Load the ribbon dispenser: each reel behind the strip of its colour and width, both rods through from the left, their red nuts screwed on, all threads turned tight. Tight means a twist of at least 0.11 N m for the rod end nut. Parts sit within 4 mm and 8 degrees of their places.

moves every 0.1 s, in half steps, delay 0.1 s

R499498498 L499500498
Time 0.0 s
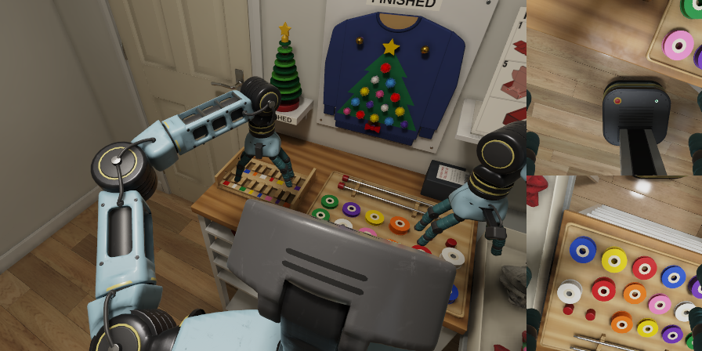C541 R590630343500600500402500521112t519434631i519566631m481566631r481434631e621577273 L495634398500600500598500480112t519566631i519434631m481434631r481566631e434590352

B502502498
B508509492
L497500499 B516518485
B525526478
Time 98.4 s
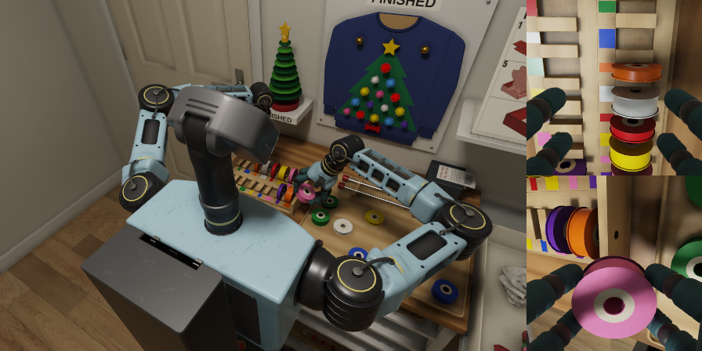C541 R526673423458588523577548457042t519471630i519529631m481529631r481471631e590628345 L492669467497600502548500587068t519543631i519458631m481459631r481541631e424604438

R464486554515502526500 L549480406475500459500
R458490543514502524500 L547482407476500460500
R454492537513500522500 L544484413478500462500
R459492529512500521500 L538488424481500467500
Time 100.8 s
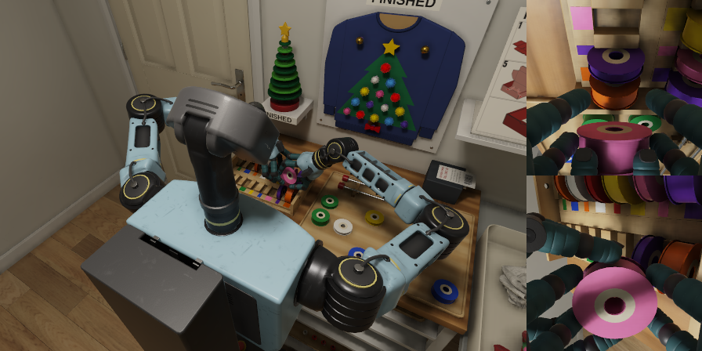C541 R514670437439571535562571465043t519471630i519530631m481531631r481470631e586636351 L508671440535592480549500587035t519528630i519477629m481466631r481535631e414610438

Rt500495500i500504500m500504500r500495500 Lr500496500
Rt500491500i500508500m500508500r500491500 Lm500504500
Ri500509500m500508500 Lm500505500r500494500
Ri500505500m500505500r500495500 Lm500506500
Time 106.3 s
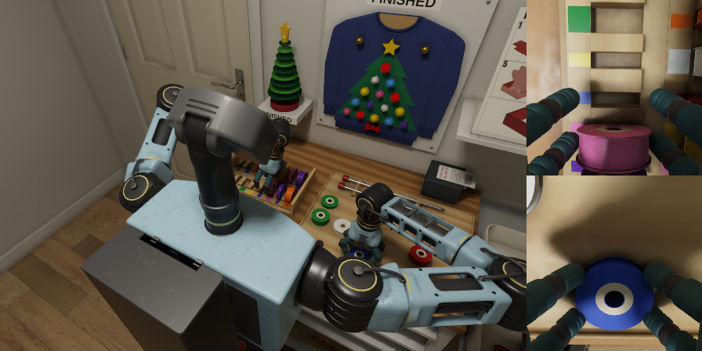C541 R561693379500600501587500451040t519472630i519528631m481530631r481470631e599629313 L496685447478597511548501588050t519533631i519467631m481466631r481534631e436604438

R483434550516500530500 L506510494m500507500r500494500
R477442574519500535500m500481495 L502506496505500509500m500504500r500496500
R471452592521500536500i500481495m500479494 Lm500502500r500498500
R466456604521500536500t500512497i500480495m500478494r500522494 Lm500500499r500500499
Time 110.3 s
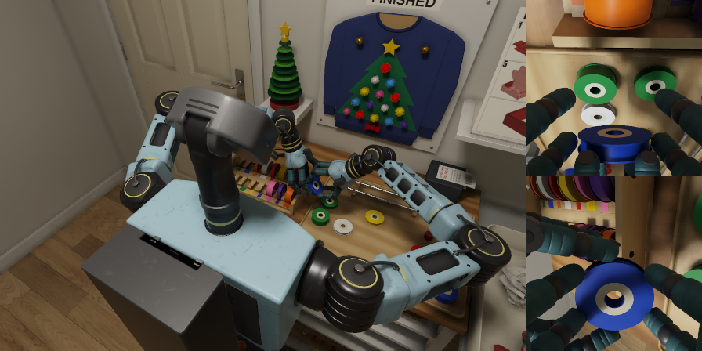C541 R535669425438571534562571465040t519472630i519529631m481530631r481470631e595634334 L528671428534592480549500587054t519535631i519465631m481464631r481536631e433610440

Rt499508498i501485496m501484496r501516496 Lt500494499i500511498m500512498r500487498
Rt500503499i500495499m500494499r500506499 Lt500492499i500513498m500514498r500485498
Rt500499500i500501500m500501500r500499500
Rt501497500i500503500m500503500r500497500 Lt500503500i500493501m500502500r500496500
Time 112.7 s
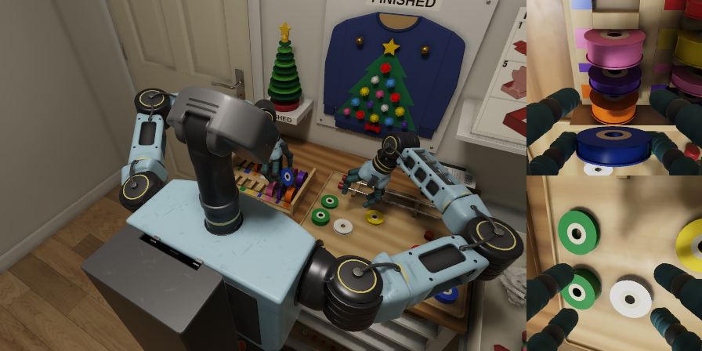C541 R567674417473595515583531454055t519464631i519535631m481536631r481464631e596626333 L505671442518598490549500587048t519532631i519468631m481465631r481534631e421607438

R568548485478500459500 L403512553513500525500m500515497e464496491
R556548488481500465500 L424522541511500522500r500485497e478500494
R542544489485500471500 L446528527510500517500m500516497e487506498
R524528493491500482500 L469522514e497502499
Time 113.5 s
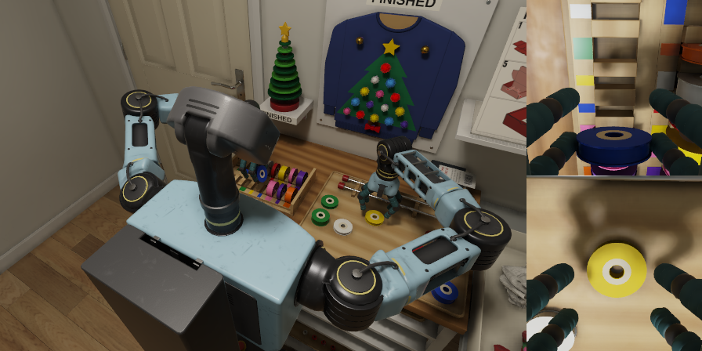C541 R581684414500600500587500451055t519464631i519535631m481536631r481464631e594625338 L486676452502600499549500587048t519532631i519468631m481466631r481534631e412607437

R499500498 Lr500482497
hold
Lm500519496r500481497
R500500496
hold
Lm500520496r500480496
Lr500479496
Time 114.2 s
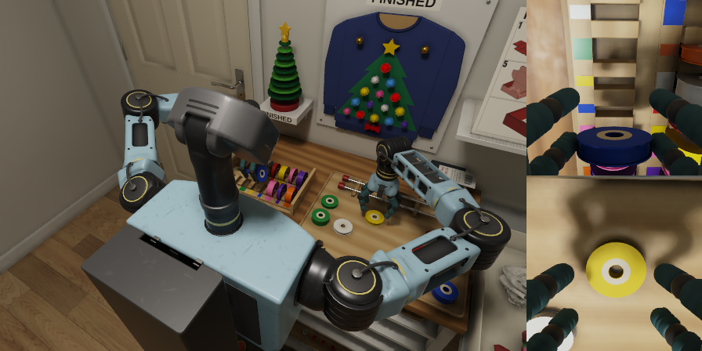C541 R581685414500600500587500451055t519464631i519535631m481536631r481464631e594626338 L486676452502600499549500587048t519532631i519468631m481466631r481535631e412606437

hold
Lm500521496
Lr500478496
R500506500e499496505 L499506498
R503522501 L499518498m500522495r500477495
R504536502 L501528497
R503544501 L501532497m500523495r500477495
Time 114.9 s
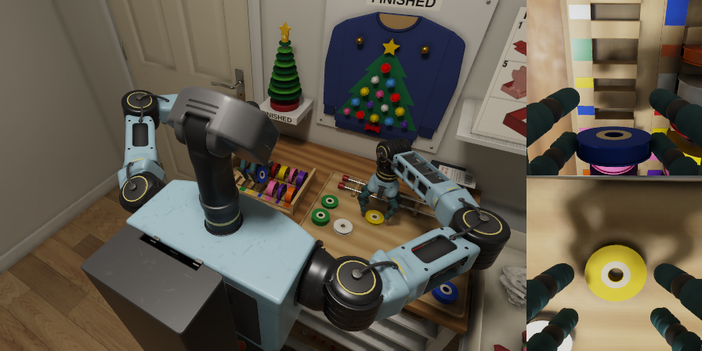C541 R581687414500600500587500451055t519464631i519535631m481536631r481464631e594625338 L486678452502600499549500587048t519532631i519468631m481466631r481534631e412607437

R502542499t500505499i500495500m500495500r500505500 L501532497
R501538497 L499528498r500476495
R501530497t500505500i500495500m500495500r500505500 L499520498500500500500m500524495
R499518498t500504500i500495500m500495500r500505500 L497512499r500476494
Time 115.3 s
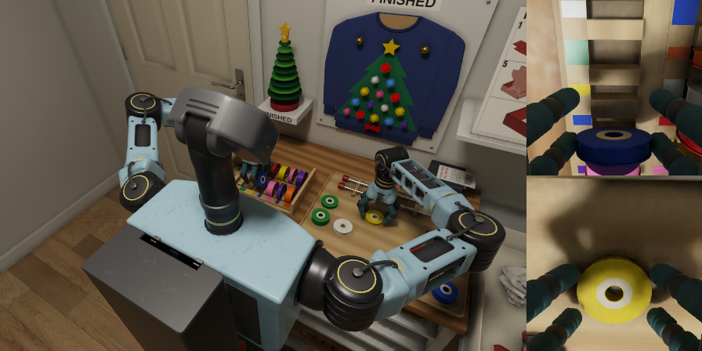C541 R582695414500600500587500451046t519469631i519531631m481532631r481468631e593628339 L487684452502600499549500587048t519532631i519468631m481466631r481534631e413609438

Rt500503500i500494499m500494499r500506499 L495508499m500525494r500475494
Rt500509498i500486497m500485497r500515497 L491506501
Rt500514496i500478494m500477494r500523494 L494506501503500505500
Rt500514496i500478494m500477494r500524493 L500504500507500512500m500526494r500474494
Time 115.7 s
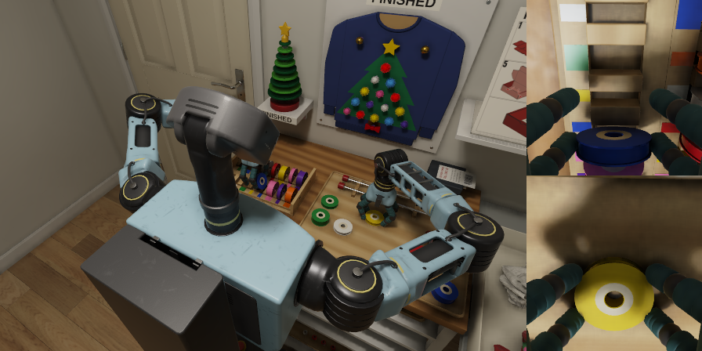C541 R582695414500600500587500451042t519471631i519529630m481530631r481470631e593629339 L486685453502600499549500587048t519532631i519468631m481466631r481534631e413610438

R499490498 L510504494514500524500r500474493
R501468497501500502500 L519506489521500536500
R491446501506500510500t499512497 L521506485524500544500t500512500i500487500m500514498r500486497
R475428505512500521500 L521508485525500546500t500515500i500485500m500510499r500491499
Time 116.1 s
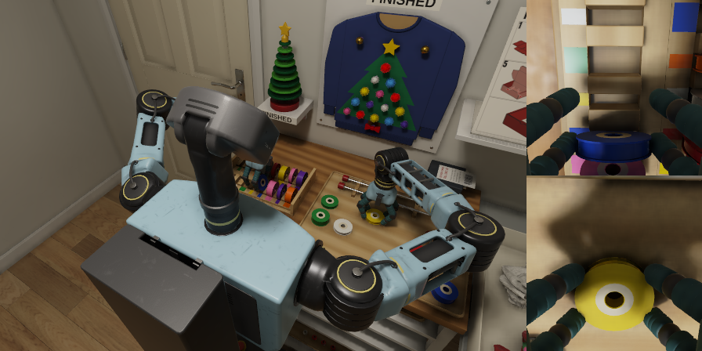C541 R582693414499600500587501451040t519472630i519528630m481530631r481470631e593628339 L487686452487599507549500587048t519532631i519468631m481466631r481534631e420608439

R453426514518500531500 L516508488521500536500m500507500r500493500
R424432522521500539500 L509506492513500522500m500505500r500495500
R405442528523500542500 Lm500503500r500497500
R391446532524500544500 Lm500501500r500499500
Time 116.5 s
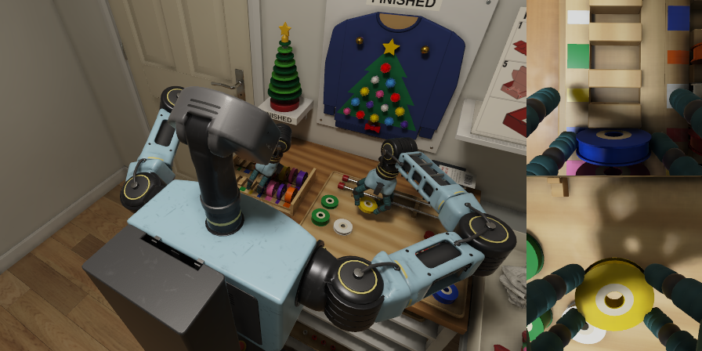C541 R573681417482598510585521452040t519472630i519528630m481530631r481470631e595626336 L490687451468593518549500587076t519547631i519454631m481465632r481535632e436606438

R387450537524500544500 Lm500499500r500502500
R385454538524500544500e494518510 Lm500497500r500504500
R387462541524500544500e493518516 Lm500495500r500505500
R389470545524500544500 Lm500492500r500508500
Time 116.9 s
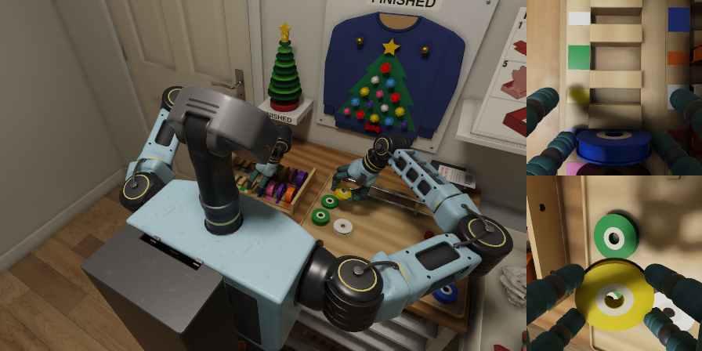C541 R554673424459588523577547457040t519472630i519528630m481530631r481470631e594629336 L490687451467593518549500587077t519547631i519453631m481463632r481538632e437606438

R400480543522500541500 L499488498m500492500r500508500e501494497
R416486538519500533500 L499468498m500493499
R442492528513500522500 L499448498498500497500r500504499
R467496515508500514500 L498436497493500488500
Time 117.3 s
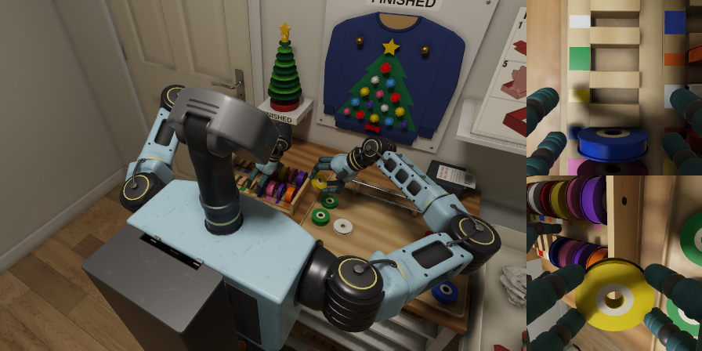C541 R538669431441574533565567464040t519472630i519528630m481530631r481470631e593632340 L490684451467593518549500587077t519547631i519453631m481454631r481545632e437605438

L505430497489500478500m500499500
L518432491484500470500
L537442487480500463500t500498500i500504500m500504500r500496500
L558456480478500462500t500494500i500509500m500510500r500490500
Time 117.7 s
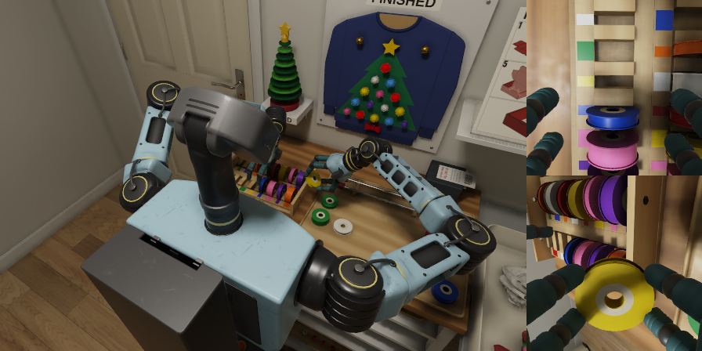C541 R535669433438571534562571465040t519472630i519528630m481530631r481470631e592634341 L492673450480597512549500587077t519547631i519453631m481453631r481547631e430601437

L574468472476500460500t500498500i500503500m500503500r500496500
L584476469476500460500i500498500m500499500r500502500
L587480467478500459500t500502500i500496500m500496500r500504500
L589482466478500459500
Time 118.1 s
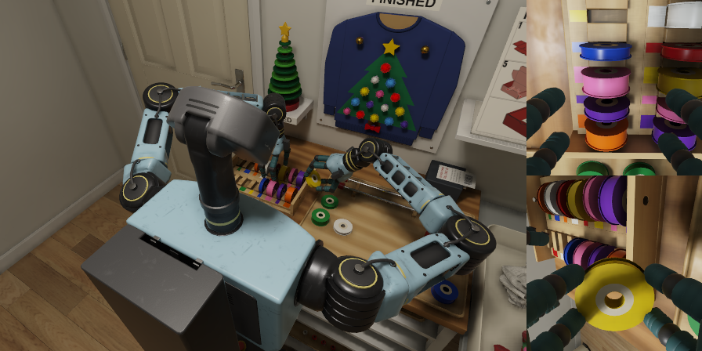C541 R535669433438571534562571465040t519472630i519528630m481530631r481470631e592634341 L507667445505600497549500587072t519544631i519456631m481456631r481544631e428604438

L586484468478500459500e517518506
L581484468479500461500
L571486474482500466500
L557490478486500473500
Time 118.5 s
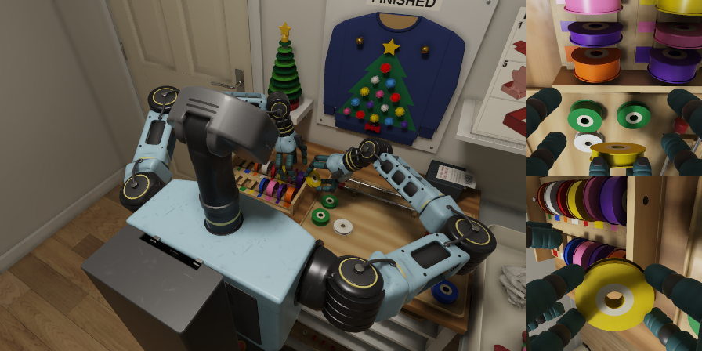C541 R535669433438571535562571465040t519472630i519528630m481530631r481470631e592634341 L521665439526595485549500587073t519545631i519455631m481455631r481544631e431606439

L537492485490500483500
L519496489494500490500
hold
L501500497
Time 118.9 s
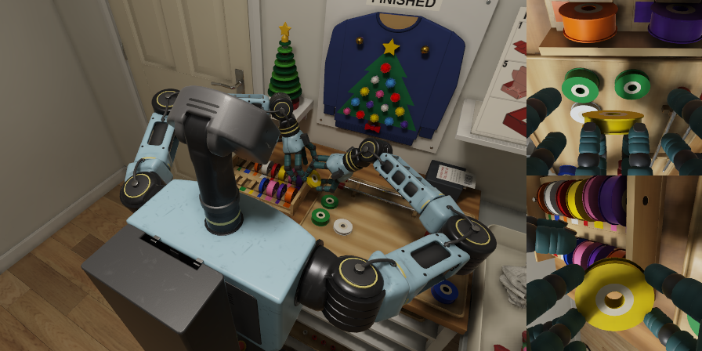C541 R535669433438571534562571465040t519472630i519528630m481530631r481470631e592634341 L526664438533592481549500587073t519545631i519455631m481455631r481545631e432608439

L499500498
hold
Rm500477493 L499502498t500495500i500504500m500505500r500496500
L501510495
L503522493i500504500r500496500
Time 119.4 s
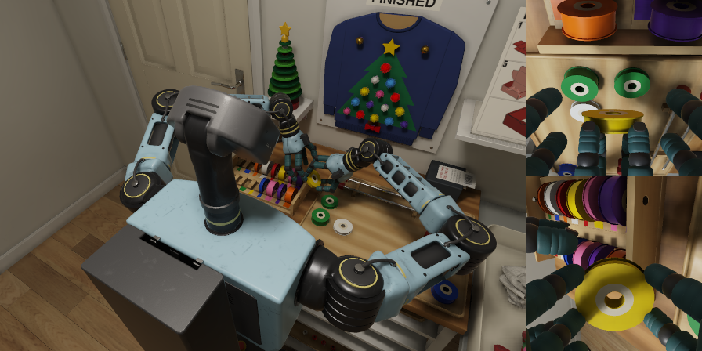C541 R535669433438571534562571465040t519472630i519528630m481530631r481470631e592634341 L527664438534592481549500587070t519542631i519457631m481457631r481543631e432608439

L506528490501500502500t500497500i500506500m500506500r500494500
L507530491t500496500i500504500
L508526490t500495500i500505500m500505500r500495500
L508524493t500495500i500505500m500505500r500495500
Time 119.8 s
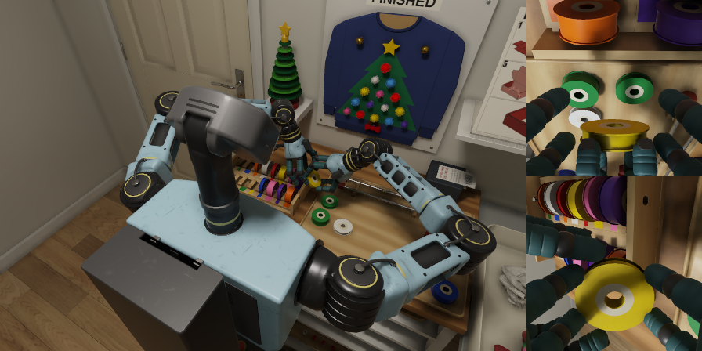C541 R535669433438571534562571465040t519472630i519528630m481530631r481470631e592634341 L528669436533592481549500587060t519538631i519462631m481463631r481538631e433610440

L504516495t500495500i500505500m500505500r500495500
Lt500499500i500502500m500502500r500498500
Lt500497499i500506499m500507499r500493499
Rt500509499i500484496m500482496r500517496 Lt500494499i500510498m500513498r500488498
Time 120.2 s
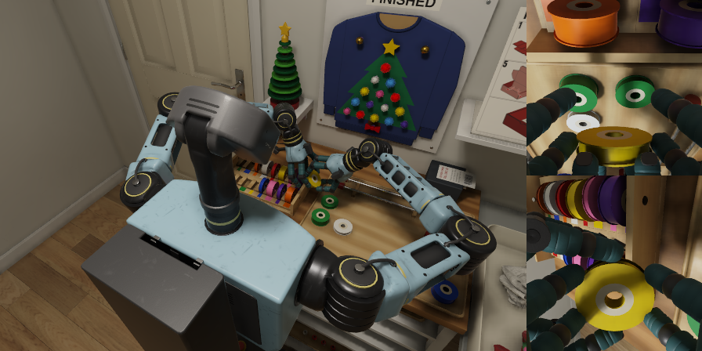C541 R535669433438571534562571465040t519472630i519529630m481530631r481470631e592634341 L529671436533592481549500587051t519533631i519466631m481465631r481536631e434611440

Rt500503500i500494499m500494499r500506499 Lt500493499i500512498m500514498r500486498
Rt500499500i500501500m500501500r500499500 Lt500501500i500498500m500503500r500497500
Rt500497500i500503500m500503500r500497500 Lt500504501i500494501r500496500
Rt500495500i500504500m500505500r500495500 Lm500504500
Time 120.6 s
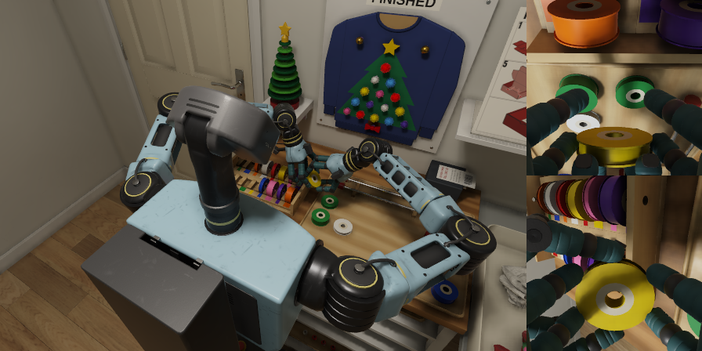C541 R535669433438571534562571466044t519471630i519531631m481532631r481469631e592634341 L529671436533592481549500587040t519529630i519473630m481465631r481536631e434611440

Rt500490500i500509500m500508500r500491500 Lr500494501
Rt499492500i500510500m500508500r500493500 Lm500505500r500494500
Ri500506500m500504500r500496500 Lm500506500r500493500
Ri500502500m500501500 Lm500507500r500493499
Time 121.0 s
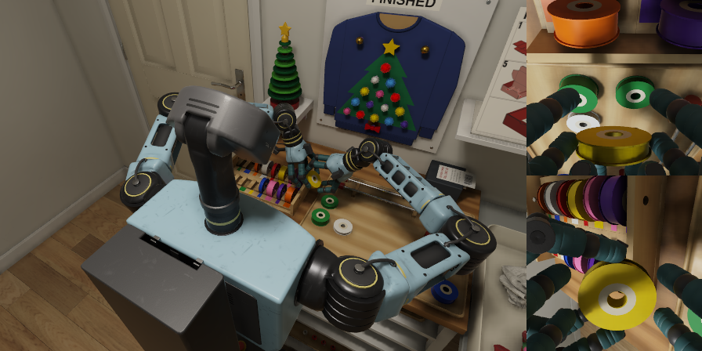C541 R535669433438571535562571466061t519462630i519539631m481539631r481462631e592634341 L529671436533592481549500587048t519532631i519468631m481465631r481535632e434611440

Lr500492499
R501496497t500501500i500499500r500501500 Lm500508499
R509486492t500505500i500492500m500493500r500507500 Lm500509499r500491499
R521474485t500503500i500496500m500496500r500503500
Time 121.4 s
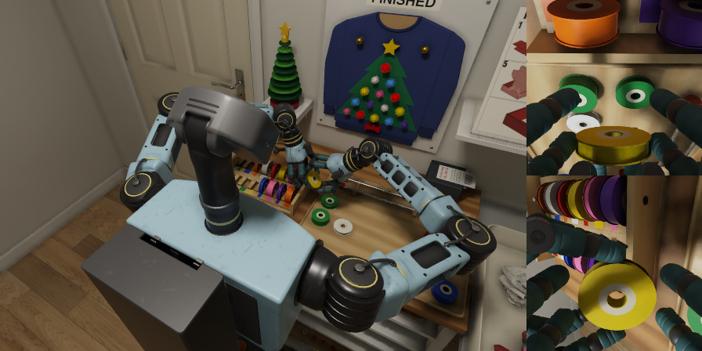C541 R535669433438571534562571465061t518462630i519539631m481539631r481462631e592634341 L529671436533592481549500587048t519532631i519468631m481465632r481535632e434611440

R529466478t500507500i500491499m500490499r500509499 Lm500510498r500490499
R531464474499500498500t500500501i500501500m500501500r500499500 L496498498
R522476475495500491500m500502500 L483498503501500502500m500511498
R511494479490500483500 L467498510503500505500m500511498r500489498
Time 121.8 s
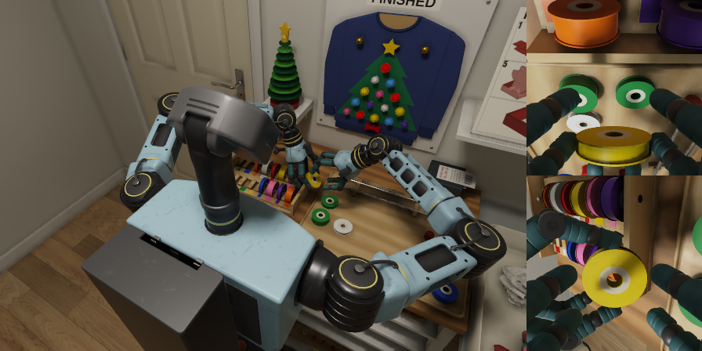C541 R540663429439572534562570465053t518465631i519534631m481535631r481466631e594632337 L528671436533593481549500587048t519532631i519468631m481465631r481535632e434611440

R497514479485500474500 L445500521506500510500m500512498
R487528478482500466500 L427498530508500514500r500488498
R484538477480500463500 L409498535509500515500m500513498r500487498
R483540475479500461500 L396498541511500519500
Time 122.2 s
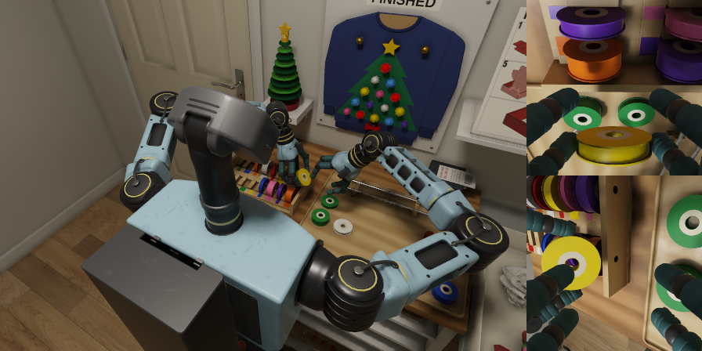C541 R540666426450582528572557460055t518465631i519536631m481536631r481464631e594629338 L519671440528595484549500587048t519532631i519468631m481465631r481535631e429610440

R485542474479500461500 L390498542512500521500r500486498
R486542476479500461500 L388498543511500522500m500514498e437488488
R487542475479500461500 L388498543511500522500r500485497
R491542473476500460500 L389500545511500522500m500515498
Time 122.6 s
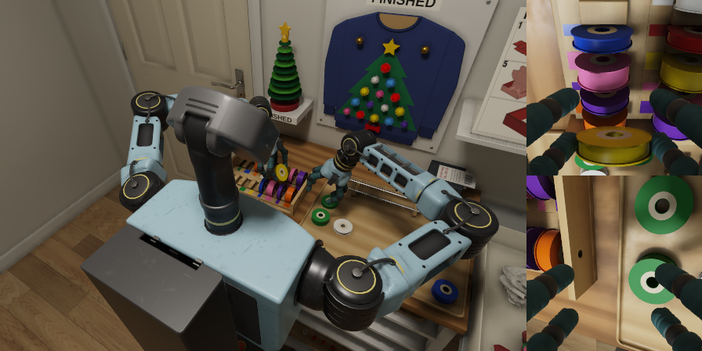C541 R538674422470594517582535454055t518464631i519536631m481536631r481464631e591625344 L501671447517598491549500587048t519532631i519468631m481465631r481535631e418609439

R494540474478500462500 L396504541511500522500
R496538474480500463500 L409512535510500520500m500516497r500485497
R498532478484500470500 L430522528510500517500r500484497
R500526481487500475500 L451528520508500514500m500517497
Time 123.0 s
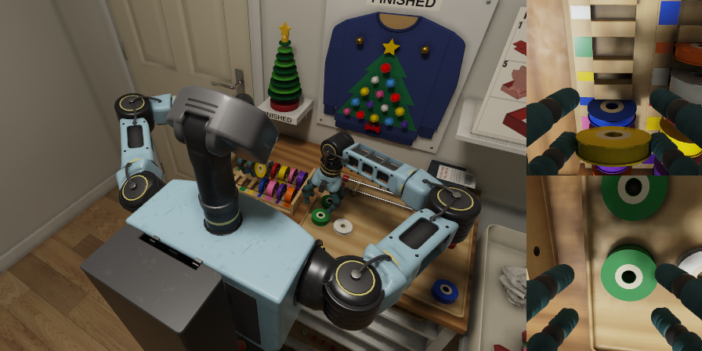C541 R538681417491600505587510451055t518464631i519536631m481536631r481464631e587623351 L484672454507600496549500587048t519532631i519468631m481465631r481534631e408609436

R501516486 L472522512m500518497
R500508493496500493500 L489512504r500483497
Lm500519497
hold
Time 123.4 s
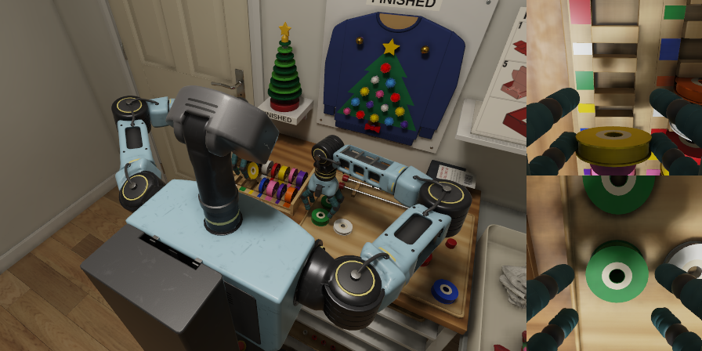C541 R538684416500600500587500451055t518464631i519536631m481536631r481464631e584622355 L479676457502600499549500587048t519532631i519468631m481465631r481534631e405610435

Lr500482496
Lm500520496
Lr500481496
Lm500521496
L501498497
Lr500480496
Lm500522495
L501498497
Lm500523495r500479496
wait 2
R502514496 L501510497m500524495r500478495
R505530497 L501522497m500524494
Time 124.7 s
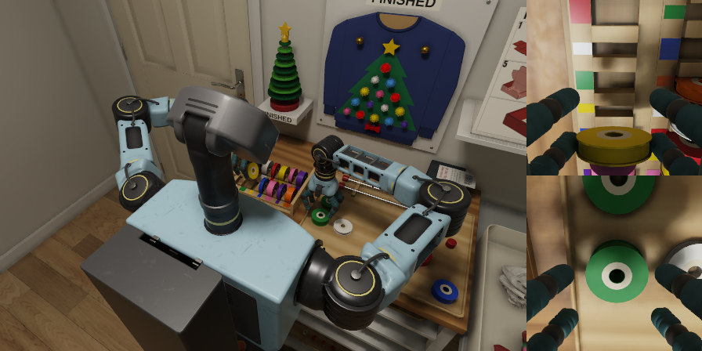C541 R538684416500600500587500451055t518464631i519536631m481536631r481464631e584622355 L479676457502600499549500587048t519532631i519468631m481466631r481534631e405610435

R506542499 L501530497r500477495
R504544500t500505499i500495500m500495500r500505500 L501532497m500525494
R502542499 L501530497
R501536497t500505500i500495500m500495500r500505500 L499524498r500476495
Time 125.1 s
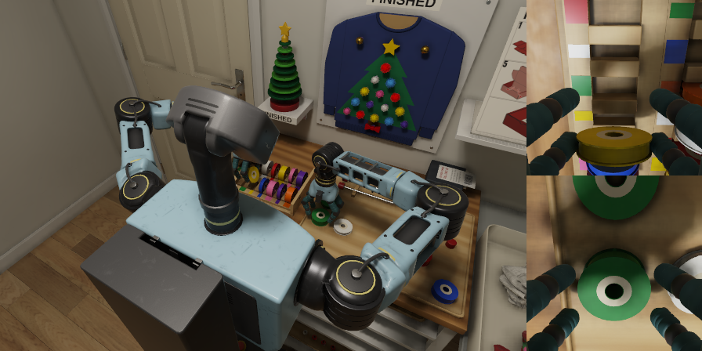C541 R539691416500600500587500451051t518467631i519534631m481534631r481466631e584625355 L479681457502600499549500587048t519532631i519468631m481466631r481534631e406611436

R501524497t500504500i500495500m500495500r500505500 L499516498r500476494
Ri500495500m500495500r500505500 L499510498m500526493r500475494
R501504497t500508498i500487497m500486497r500513497 L496506500
Rt500513496i500479494m500478494r500522494 L494504501501498502500
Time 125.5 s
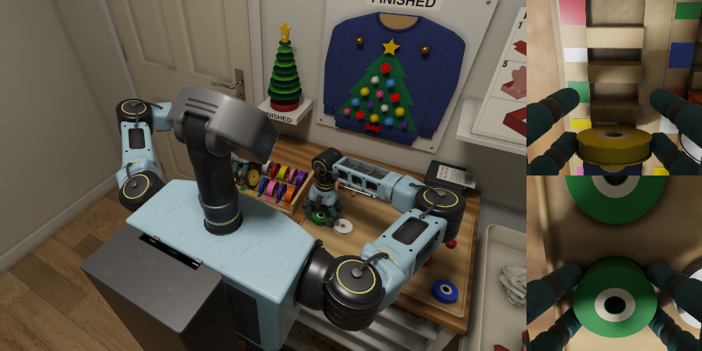C541 R539695416500600500587500451043t518471631i519530631m481531631r481470631e584627355 L479684457502600499549500587048t519532631i519468631m481466631r481534631e406613436

Rt500514496i500478493m500477493r500523493 L497504499505498509500m500527493r500474494e518488503
R501498497i500479495m500478494 L504504495511500519500
R501480497i500479494 L514506489517500532500r500473493
R501460497503500505500 L521506488523500542500t500506500i500493500m500521495r500479495
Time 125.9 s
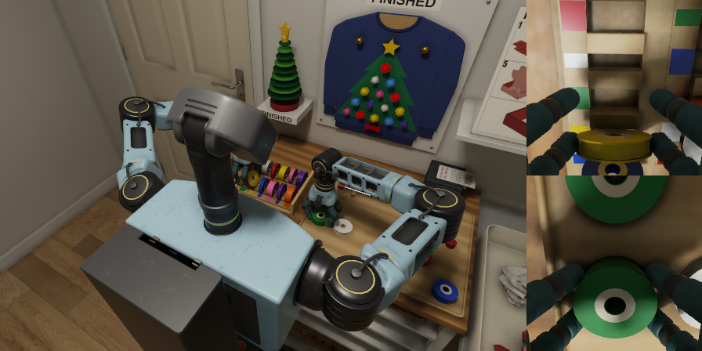C541 R539694416500600500587500451041t519472630i519529630m481530631r481471631e584627355 L479685457492600504548500588048t519532631i519468631m481466631r481534631e411610437

R500438500509500515500 L524506486525500546500t500515500i500485500m500512498r500489499
R496426505515500526500 L520508486525500541500m500509499r500491499
R487424517520500534500 L514508489517500529500m500507499r500494500
R477428528522500541500e522498471 Lm500505500r500496500
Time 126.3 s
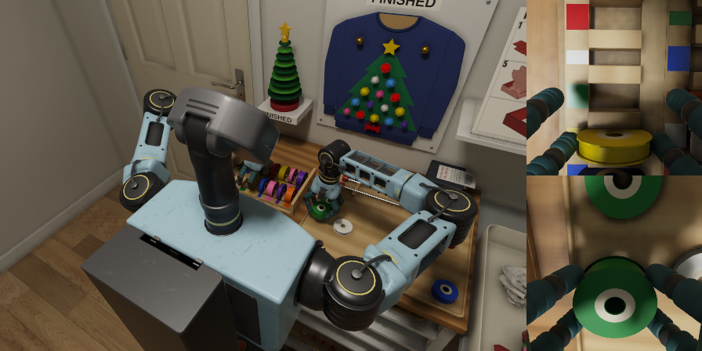C541 R538683417488599507586514452041t519472630i519529630m481530631r481471631e588624350 L482687455469594516548500588075t519546631i519455631m481465631r481535631e427608439

R463438543524500544500e512506481 Lm500503500r500498500
R453448554524500544500 Lm500501500r500499500
R444458559526500543500 Lm500498500r500502500
R437466558526500543500 L499500498m500496500r500503500
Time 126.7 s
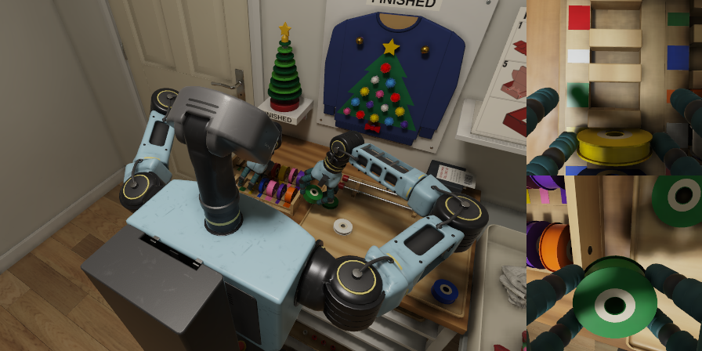C541 R531674424466592519581538455041t519472630i519529630m481530631r481471631e589625348 L482687455467593518548500588077t519547631i519453631m481465631r481536632e429607439

R431476553526500543500 Lm500494500r500505500
R430482546523502542500 Lm500492500r500508499
R436488538520502534500 Lm500492500r500508499
R449494528516502528500 L499496498m500494500
